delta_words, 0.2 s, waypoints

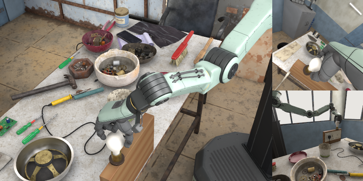R -84 800 687, 0 100 0, -92 0 39, 40, tips 19 16 148, 20 97 150, 8 53 90, -13 48 79. Camera 1104, -1 66 75, 100 2 0

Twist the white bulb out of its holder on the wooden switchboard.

R down 3 cw 8t500500500m500500499r500500500
